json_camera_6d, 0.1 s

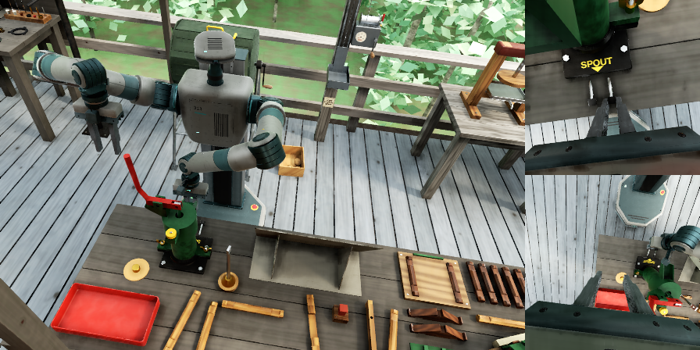R -499 -86 1131, -9 75 66, 99 15 -4, 50. L -294 170 1440, -10 82 56, -99 -15 4, 18. Base. Camera 1206, 8 -69 -72
{"right": {"position": [-0.499, -0.086, 1.131], "rotation": [0.133, -0.644, 0.753, 0.987, 0.153, -0.043], "gripper": 0.050}, "left": {"position": [-0.294, 0.170, 1.440], "rotation": [-0.118, 0.548, -0.828, -0.988, -0.151, 0.040], "gripper": 0.018}, "base": [0.000, 0.000, 0.000]}

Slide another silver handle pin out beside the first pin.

{"right": {"position": [-0.499, -0.086, 1.131], "rotation": [0.133, -0.644, 0.753, 0.987, 0.153, -0.043], "gripper": 0.050}, "left": {"position": [-0.295, 0.178, 1.447], "rotation": [-0.118, 0.546, -0.829, -0.988, -0.152, 0.040], "gripper": 0.000}, "base": [0.000, 0.000, 0.000]}
